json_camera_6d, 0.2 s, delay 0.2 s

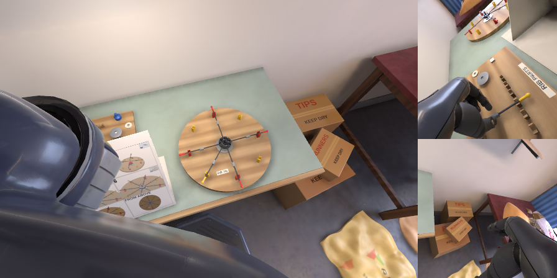R 503 61 254, 0 47 88, 43 -80 43, 96, tips 15 -12 123, 21 106 124, 4 106 125, -13 107 122, -28 104 102. L -496 -10 761, 0 47 88, -96 25 -14, 4, tips 15 -33 125, 16 -60 126, 6 -44 74, -10 -40 66, -22 -39 60. Base. Head 25 62. Camera 1505, 0 -47 -88
{"right": {"position": [0.503, 0.061, 0.254], "rotation": [-0.905, -0.376, 0.198, 0.425, -0.798, 0.427], "gripper": 0.096, "thumb": [0.015, -0.012, 0.123], "index": [0.021, 0.106, 0.124], "middle": [0.004, 0.106, 0.125], "ring": [-0.013, 0.107, 0.122], "little": [-0.028, 0.104, 0.102]}, "left": {"position": [-0.496, -0.010, 0.761], "rotation": [0.289, 0.843, -0.453, -0.957, 0.254, -0.136], "gripper": 0.004, "thumb": [0.015, -0.033, 0.125], "index": [0.016, -0.060, 0.126], "middle": [0.006, -0.044, 0.074], "ring": [-0.010, -0.040, 0.066], "little": [-0.022, -0.039, 0.060]}, "base": [0.000, 0.000, 0.000], "head": [0.439, 1.081]}

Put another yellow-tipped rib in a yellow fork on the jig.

{"right": {"position": [0.503, 0.061, 0.254], "rotation": [-0.905, -0.376, 0.197, 0.425, -0.799, 0.426], "gripper": 0.096, "thumb": [0.015, -0.012, 0.123], "index": [0.021, 0.106, 0.124], "middle": [0.004, 0.106, 0.125], "ring": [-0.013, 0.107, 0.122], "little": [-0.028, 0.104, 0.102]}, "left": {"position": [-0.494, -0.004, 0.773], "rotation": [0.288, 0.843, -0.454, -0.958, 0.254, -0.136], "gripper": 0.004, "thumb": [0.015, -0.033, 0.125], "index": [0.016, -0.060, 0.126], "middle": [0.006, -0.044, 0.075], "ring": [-0.010, -0.040, 0.067], "little": [-0.021, -0.039, 0.060]}, "base": [0.000, 0.000, 0.000], "head": [0.436, 1.081]}
